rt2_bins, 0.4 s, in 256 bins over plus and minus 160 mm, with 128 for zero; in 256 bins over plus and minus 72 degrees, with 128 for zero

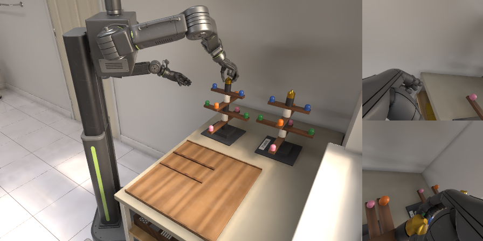R 562 13 307, 0 0 -100, 99 -14 0, 28, tips 12 19 105, 21 61 106, 5 59 105, -9 35 47, -18 35 43. L 370 261 200, 61 -61 -51, -63 -76 16, 81, tips 13 10 103, 18 -89 104, 3 -90 105, -11 -90 102, -24 -88 86. Base. Camera 257 -1151 742, 5 87 -49, 100 -6 -1

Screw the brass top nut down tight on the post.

0 128 126 127 128 128 199 141 128 125 128 127 130 127 128 130 128 128 127 133 128 126 132 128 127 128 128 128 128 0 128 128 128 128 128 128 128 128 128 128 128 128 128 128 128 128 128 128
